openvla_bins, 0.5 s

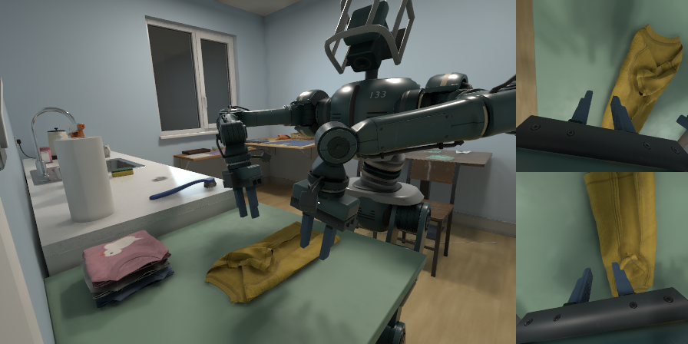R -24 107 657, 19 98 8, 67 -8 -74, 36. L 110 145 487, -8 93 36, -69 -31 65, 34. Base. Camera 1182, -5 -97 -23

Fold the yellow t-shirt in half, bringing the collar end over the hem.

92 139 117 116 131 116 84 101 135 123 126 128 128 79 128 128 128
